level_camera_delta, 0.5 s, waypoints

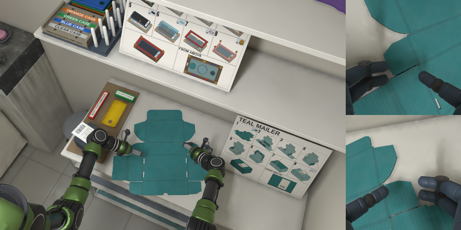R 187 1368 619, 3 71 71, 96 18 -22, 43, tips 0 -31 129, 12 30 130, -12 30 130. L -123 1371 586, 37 89 27, 86 -22 -46, 44, tips 0 31 130, 12 -30 131, -12 -30 131. Base. Camera 1407, 4 87 50, 100 -5 0

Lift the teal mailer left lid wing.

R500528500500499500501t500499500i500501500m500501500 L501529499500500500499t500500500i500500500m500500500 B500500500
